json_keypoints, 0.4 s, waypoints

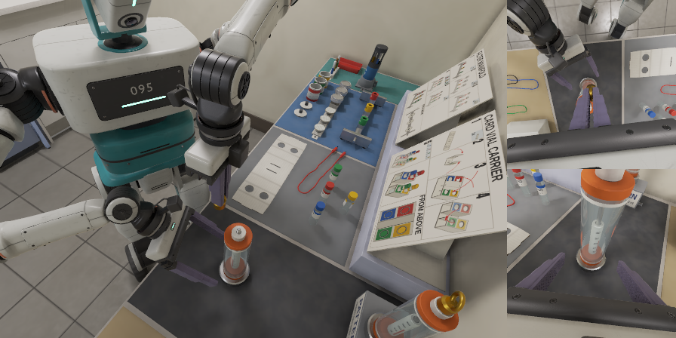R 462 23 875, 47 56 -68, 76 -65 0, 110. L 431 48 1078, 0 0 -100, -53 85 0, 7. Base. Camera 712 -101 1514, -53 42 -74, 54 84 10
{"right": {"points": [405.3, -43.8, 956.6, 412.0, 65.5, 875.2, 511.4, -18.5, 874.7]}, "left": {"points": [431.2, 48.0, 1197.6, 423.8, 59.5, 1077.6, 438.0, 36.7, 1077.5]}, "base": [0.0, 0.0, 0.000]}

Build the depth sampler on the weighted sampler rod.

{"right": {"points": [405.3, -44.0, 956.8, 412.1, 65.4, 875.4, 511.5, -18.6, 874.9]}, "left": {"points": [476.7, 46.0, 1206.5, 466.8, 48.7, 1086.5, 486.2, 44.0, 1086.5]}, "base": [-0.2, 0.0, 0.000]}
